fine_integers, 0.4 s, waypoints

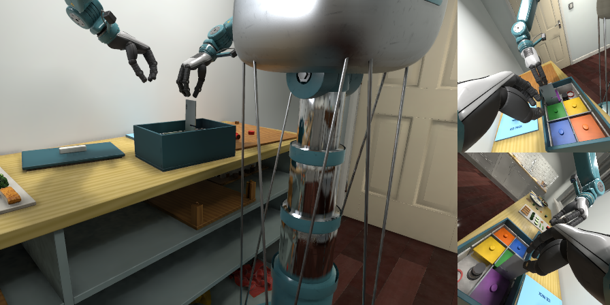R 441 92 1000, -1 14 -99, -9 99 14, 16, tips 15 31 125, 24 63 126, 6 62 125. L 445 236 1049, -24 -24 -94, -35 93 -15, 14, tips 16 -32 125, 24 -61 125, 6 -61 125. Base. Camera -415 565 1068, 78 -57 -27, -59 -81 2
44133,9215,99962,1389,-31242,-2254,1592,1519,3127,12465,2385,6260,12552,637,6178,12546,44480,23575,104855,4776,-28086,2914,1389,1562,-3207,12454,2379,-6094,12491,611,-6098,12522,0,0,0

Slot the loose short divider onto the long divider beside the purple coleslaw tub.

44114,9150,97844,1253,-31254,-2255,1056,1525,3492,12463,2384,5894,12554,636,5878,12546,44471,23556,104838,4769,-28091,2914,1403,1539,-3166,12444,2375,-6167,12500,598,-6039,12513,-2,4,0
